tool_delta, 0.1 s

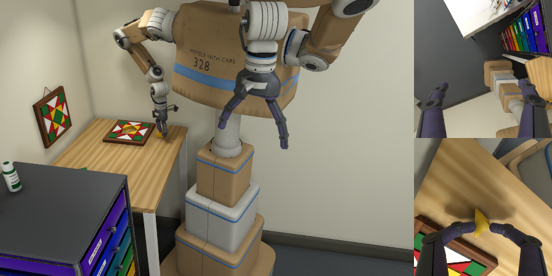R -197 819 1342, 0 100 0, 43 0 -90, 21, tips 0 -20 130, 0 18 130. L 108 360 604, 0 100 0, -86 0 51, 126, tips 0 75 146, 0 -74 147. Base. Camera 840, 1 53 85, 100 -3 0

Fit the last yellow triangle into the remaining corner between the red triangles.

R493492478500500509485t500505497i500492497 L500500500 B500500500
